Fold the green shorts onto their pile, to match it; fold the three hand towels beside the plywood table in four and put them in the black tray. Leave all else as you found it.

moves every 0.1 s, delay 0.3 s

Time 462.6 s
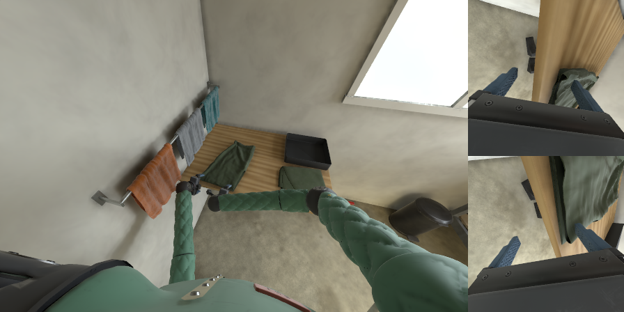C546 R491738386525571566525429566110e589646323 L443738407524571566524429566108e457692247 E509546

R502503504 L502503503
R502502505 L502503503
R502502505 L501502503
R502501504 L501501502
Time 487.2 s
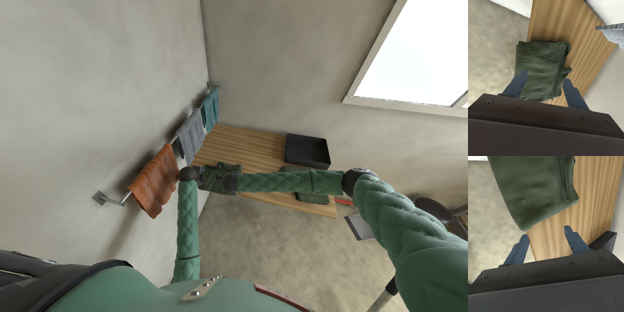C546 R504703384511582556516443581070e616624329 L452703395511582556516443581070e461692243 E509546

hold
L500500498
R500499499
hold
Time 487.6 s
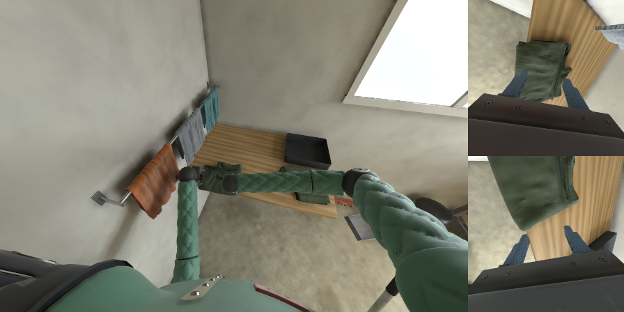C546 R504703384511582556516443580070e617624330 L451702395511582556516443580070e461692243 E509546

hold
hold
hold
L500498499e487502505
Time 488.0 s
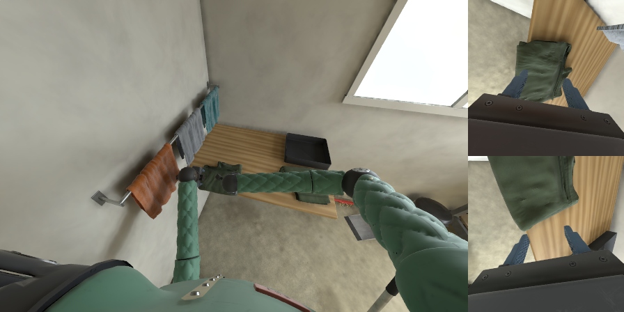C546 R504703384511582556516443581070e617624329 L451703394511582556516443581070e461692242 E509546

Le476503504
Le473502504
Le474501505
R497501495502500499500 L499502496502501499500e477501497
R492507487506501498500 L496508490506501498500e484501482
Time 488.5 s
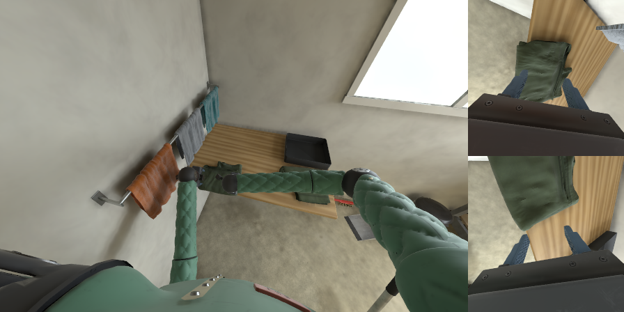C546 R504703384511582556516443580070e616624329 L451703394511582556516443581070e456692242 E509546

R488512481510501498500 L495512484510501497500
R487514479512501497500 L494513483512501497500
R489513482512501497500 L495512485512501498500
R489514483511501498500 L495513487511501498500
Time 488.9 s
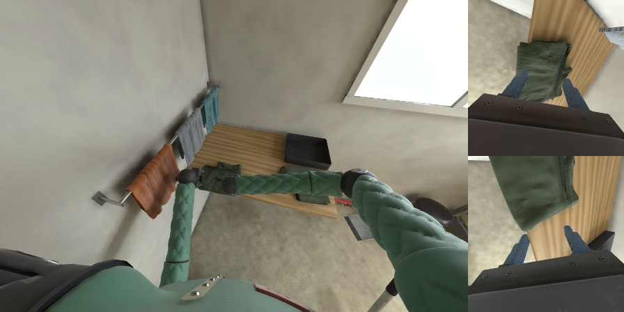C546 R503704382512580559516440578070e615625329 L451705393512580559516440578070e447693237 E509546

R492513486511501498500e482515497 L496513489511502497500
R492513487511501497500e481514497 L497514491511502497500
R493513490511502497500e481514497 L497514492511501497500
R495513492511502497500 L498512494512501498500
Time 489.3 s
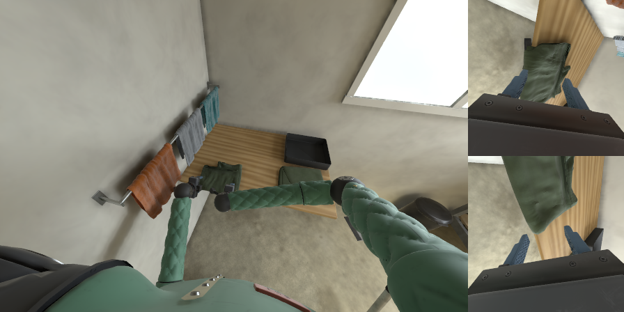C546 R498711375516568571514427567070e608634327 L449710387516568571514427567070e444692223 E509546

R497514494511501498500 L499513495512501498500
R500513497511501498500 L501513497511501497500
R500513499510500498500 L501514499510501497500
R501517499509500497500 L501516501510500498500
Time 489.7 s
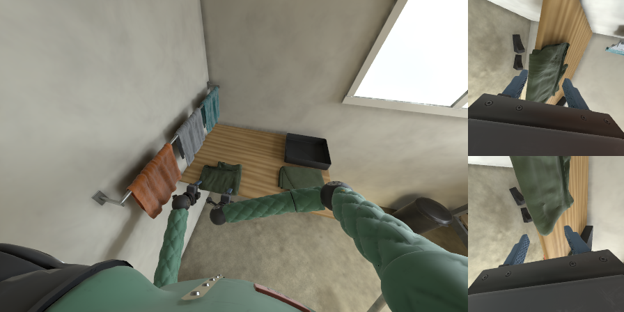C546 R495718370520553582512415552070e599641325 L447717384520553582513415552070e436689211 E509546

R502518501510500497503e484510496 L501518501510500498503
R501518502510500498500e483509496 L502518502509500497500
R501516503509500498500e485509496 L501515502509500497504
R502514502509500497500 L502513503509500498500
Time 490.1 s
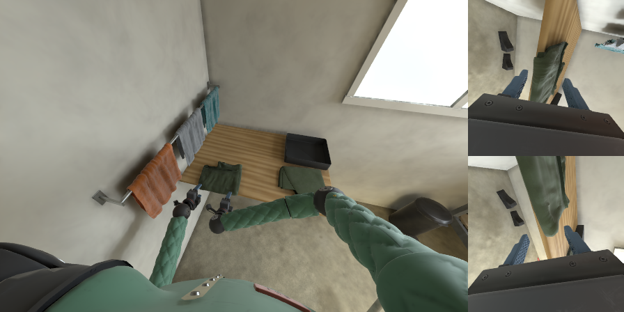C546 R495724370522542588510409541070e595645323 L448723384522542588510409540070e429688210 E509546

R502509504508500498500 L502509503509500498500
R503504505507500498500 L503503505507501498500
R504500508505500499500 L503501508505501499500
R505499514 L505499514
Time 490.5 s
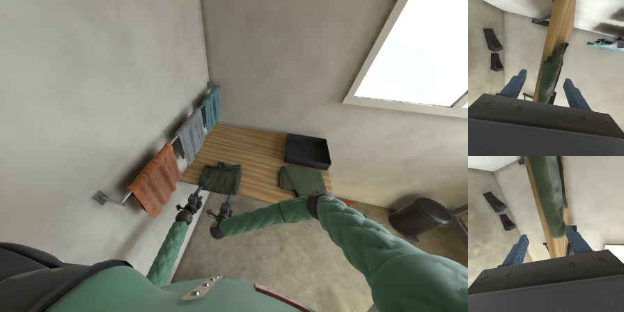C546 R495731372523528593507404527073e589649321 L448731385523528593507404528074e417687212 E509546

R507499519 L506498519
R506498520e498493506 L507498520
R505497516500500500497e498493507 L505497516500500500496
R503496510 L503495509
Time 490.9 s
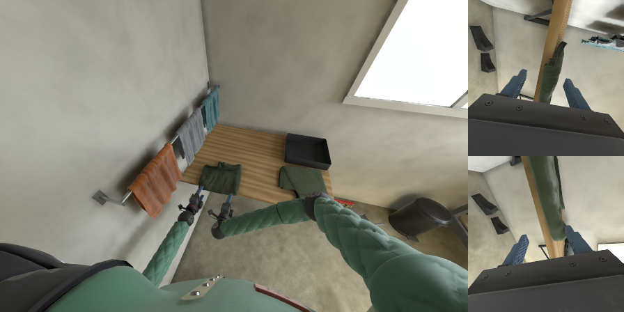C546 R497733377524521595505402520073e588649321 L450732391524520595505402520074e410687221 E509546

R501492503500500500490 L501493503500500500492
R500486500 L501486500
R501482499500500500492 L501482499500500500493
R501482499 L501480499
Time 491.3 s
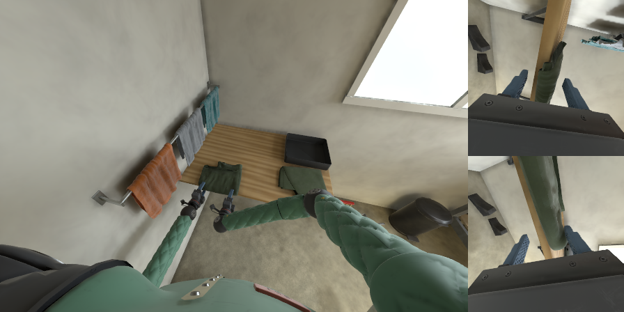C546 R498732383524521595505402520070e587647322 L451732396524521595505402520070e411688225 E509546

R501484499500500500494 L502483500500500500493
R501488500e501494505 L501488501
R502492502 L501493502
R502496506 L502497505
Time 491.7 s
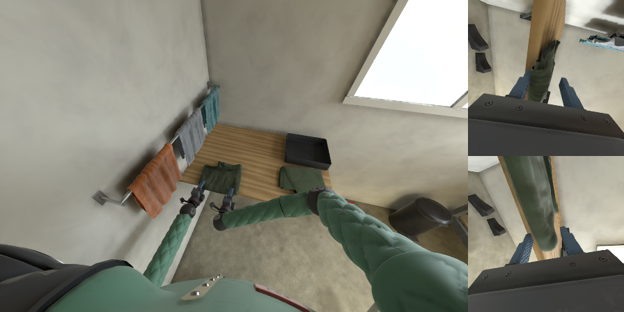C546 R498726383524521595505402520055e590645324 L451726397524521595505402520056e414688223 E509546

R503499509500500500496 L503499509500500500496
R504500512 L505499512
R505501511 L505499511
hold
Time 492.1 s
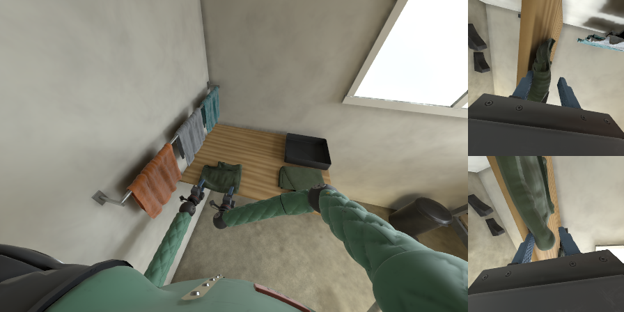C546 R499723385524521595505402520049e591643326 L451723398524521595505402520049e416689223 E509546

R501498500
hold
L500498499
hold
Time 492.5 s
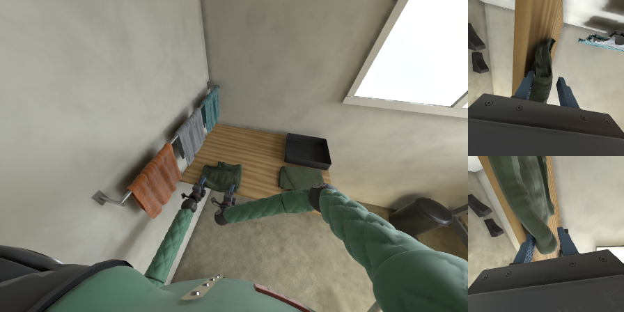C546 R500724389524521595505402521045e591642326 L452724402524521595505402520045e417689227 E509546

hold
R501499500 L502499501
hold
R501499500
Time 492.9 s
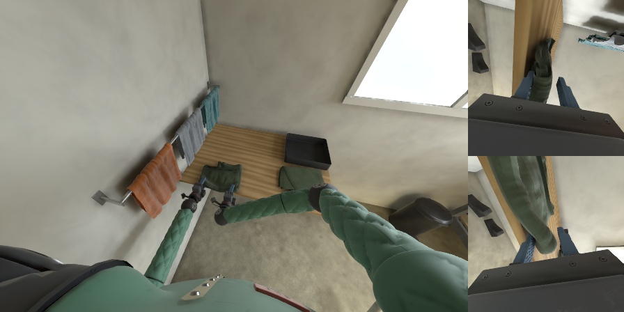C546 R500724389524521595505402521045e591642326 L452723402524521595505402520045e417689228 E509546

R501499499
hold
R501498499500500500505 L500498499500500500488
R500497500 L501500499
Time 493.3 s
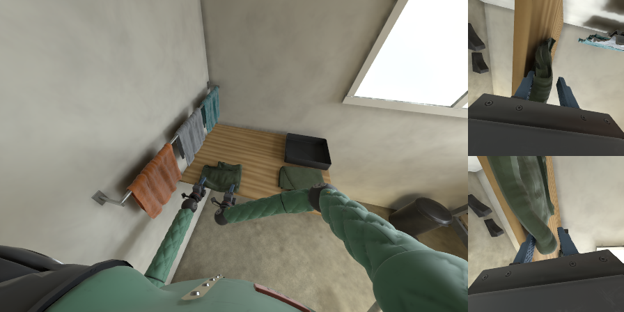C546 R500724389524521595505402521045e591642326 L453724403524521595505402520045e418689228 E509546

R499496500501500500510 L501503500500500500475
R499495500 L501505499
R500495500 L500505498500500501490
R501496501 L500505497500500501490
R502498501e498497503 L500504498501500500494
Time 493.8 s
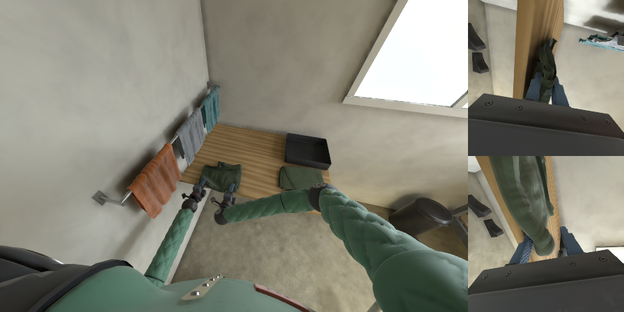C546 R499723389524521595505402520055e591642326 L453725403524521595505402521020e417689228 E509546

R503498504 L500502499501500500494
R502498507500500500497 L500500499500500500500
R503499508
R503500508500500501483 L501498499
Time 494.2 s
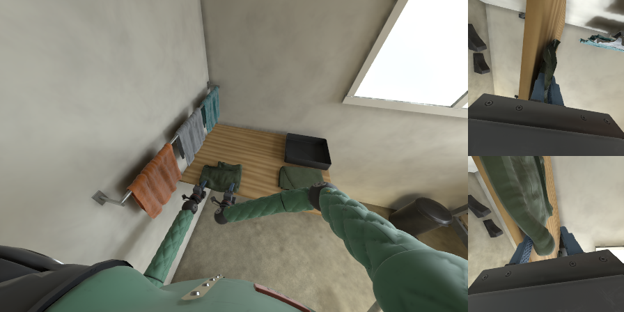C546 R500722390524521595505402520055e591642327 L452727402524521595505402520008e416689229 E509546

R503502505
R501505500500500500484
R500507497
R500507497500500500490
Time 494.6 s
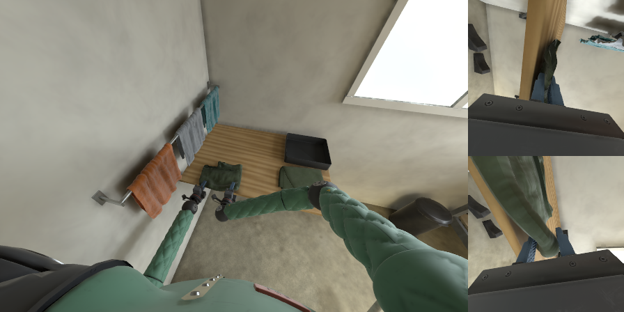C546 R501723394524521595505402520038e591641327 L452728402524521595505402520008e415689229 E509546

R501507497500500500490
R500506497500500500493
R500503498500500500493
R501500499500500500495
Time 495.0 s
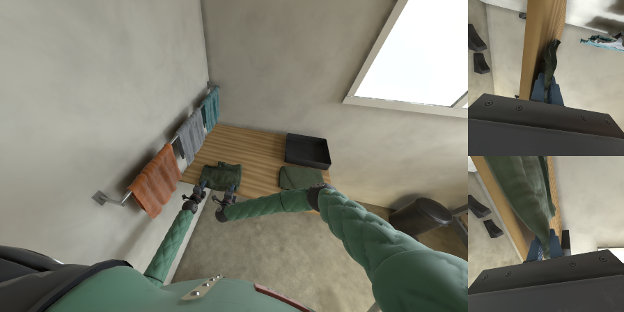C546 R501727393524521595505402520013e590643326 L452728402524521595505402520008e415689229 E509546

hold
R501499499
hold
hold
hold
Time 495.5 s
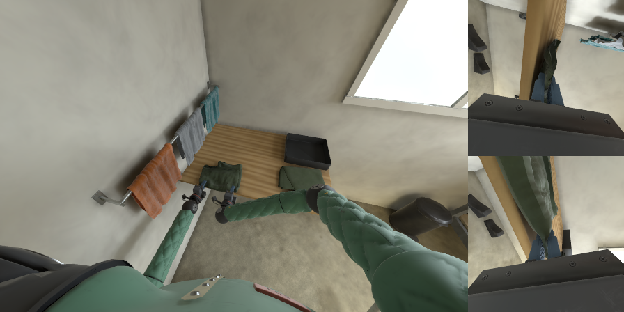C546 R500728393524521595505402520008e589644325 L452728402524521595505402520008e415689229 E509546

hold
R501496499498500501500e500495504 L501496499498500501500
R501493499496500501500 L501493499496499501500
R501490500495499502500 L502490499495499501500
R501490499494499502500 L502490499494499502500
R501488500493499502500 L501488500493499502500
R501487499492499502500 L501487500492499502500
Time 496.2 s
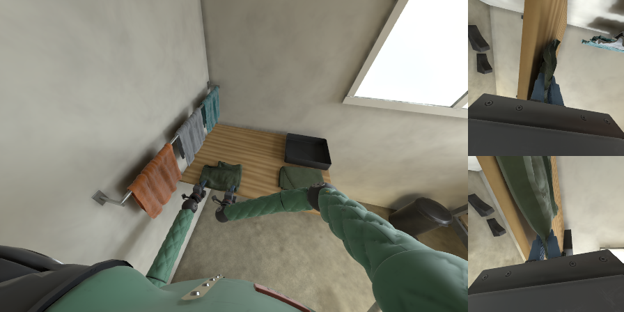C546 R501726393523526594506403525008e591641327 L453726402523526594506403525008e423690227 E509546

R502486500491499502500 L501485501491499502500
R502485499491499502500 L501485501491499502500
R502482500490499503500 L502484501490499502500
R503481500490499503500e514484506 L502482501490499503500
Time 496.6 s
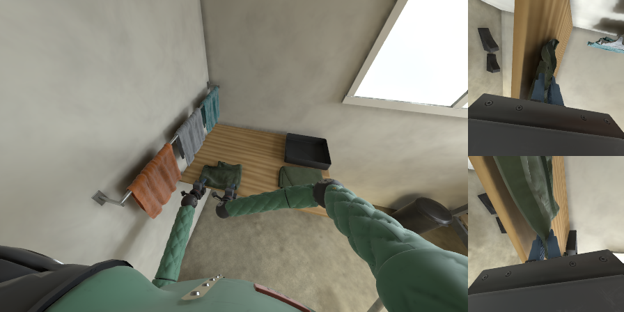C546 R501722393521536591508407535008e595638328 L453722402522535591508406534008e434692226 E509546

R504481500489499503500e514483507 L502480501489499503500
R504479501489499502500e514483507 L503479501489499503500
R506478502489500502500e515484505 L504477503490499503500
R506475504490500503500e516482505 L506475505490499503500
